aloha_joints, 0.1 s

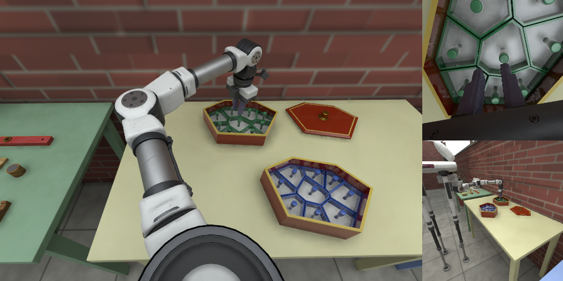R joints -31 93 87 84 90 93 2, 819 -103 98, 3 2 -100, -82 -58 -4, 22. Torso joints 618. Base. Head 0 50. Camera 247 0 585, 65 0 -76, 0 -100 0
[-0.545, 1.625, 1.518, 1.462, 1.563, 1.629, 0.037, 0.20, 0.618, 0.000, 0.000, 0.000, 0.001, 0.869]

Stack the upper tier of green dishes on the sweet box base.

[-0.620, 1.626, 1.512, 1.681, 1.574, 1.608, 0.207, 0.20, 0.618, 0.000, 0.000, 0.000, 0.000, 0.869]
